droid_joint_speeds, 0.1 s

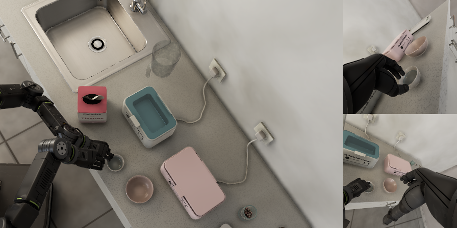R joints 141 15 -114 107 -82 67 -93, 468 17 324, 0 0 -100, 100 0 0, 81, tips 13 -10 103, 18 89 104, 3 90 105, -11 90 102, -24 88 86. L joints 24 28 -40 120 5 -69 39, 528 86 64, 34 -8 -94, -91 21 -35, 20, tips 13 -23 105, 20 -56 105, 5 -56 105, -8 -34 55, -18 -33 50. Torso joints 837. Camera 532 -325 1793, 15 33 -93, 99 -1 16

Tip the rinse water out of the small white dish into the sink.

[0.00, 0.00, 0.00, 0.00, 0.00, 0.00, 0.00, 0.00, 0.000, 0.000, 0.000, 0.000, 0.000, 0.000, 0.000, 0.000, 0.000, 0.000, 0.000, 0.000, 0.000, 0.000, 0.000, -0.02, -0.05, -0.07, -0.20, -0.16, 0.14, -0.03, 0.75, 0.000, 0.000, 0.000, 0.000, 0.000, 0.000, 0.000, 0.000, 0.000, 0.000, 0.000, 0.000, 0.000, 0.000, 0.000, 0.000]
